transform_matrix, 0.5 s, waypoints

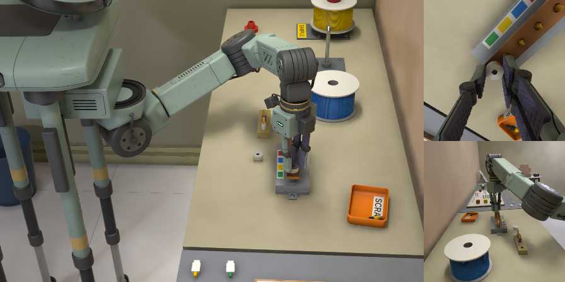R 640 -152 803, 0 0 -100, 74 67 0, 22. Base. Camera 579 -1369 1719, -8 81 -58, 100 7 -4
matrix: -0.671 0.741 0.000 0.640 0.741 0.671 0.001 -0.152 0.001 0.000 -1.000 0.803; gripper: 0.022
base: 0.000 0.000 0.000

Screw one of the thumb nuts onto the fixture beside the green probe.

matrix: -0.730 0.683 -0.001 0.640 0.683 0.730 0.000 -0.151 0.001 0.000 -1.000 0.803; gripper: 0.037
